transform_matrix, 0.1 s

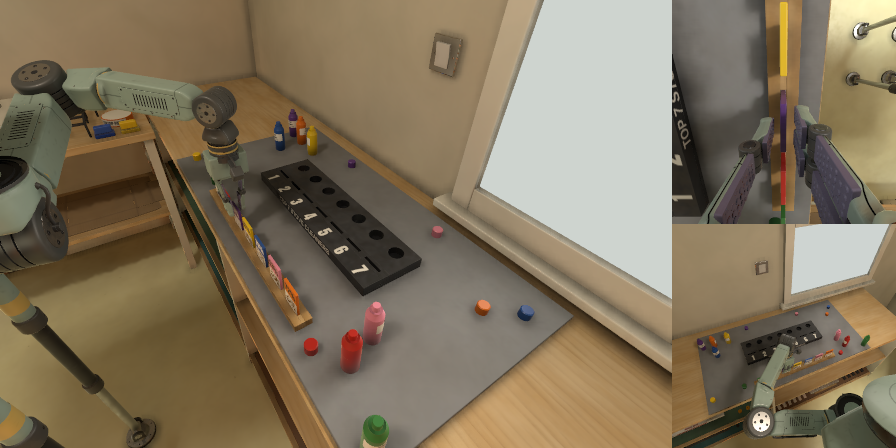R 600 94 96, 0 0 -100, -100 0 0, 20. Base. Camera 431 -614 606, 43 64 -64, 84 -54 2
matrix: -0.003 -1.000 -0.004 0.600 -1.000 0.003 0.000 0.094 0.000 0.004 -1.000 0.096; gripper: 0.020
base: 0.000 0.000 0.000

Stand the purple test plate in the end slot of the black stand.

matrix: -0.004 -1.000 0.006 0.600 -1.000 0.004 -0.003 0.094 0.003 -0.006 -1.000 0.083; gripper: 0.000
